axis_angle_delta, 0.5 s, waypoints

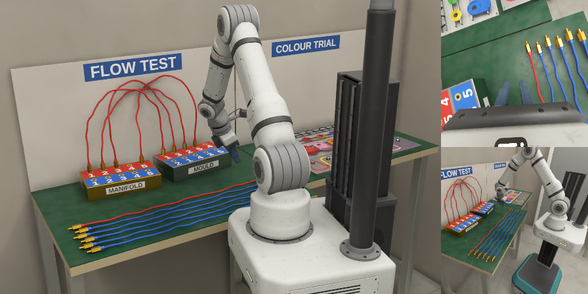R 23 -542 882, -40 -15 -91, -11 99 -11, 21. Base. Camera 451 1033 1532, -22 -91 -35, -97 24 -2

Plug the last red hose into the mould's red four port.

position: -7.7 3.7 -2.4; rotation: 0.16 0.90 0.41 20.2
base: 0.0 0.0 0.0
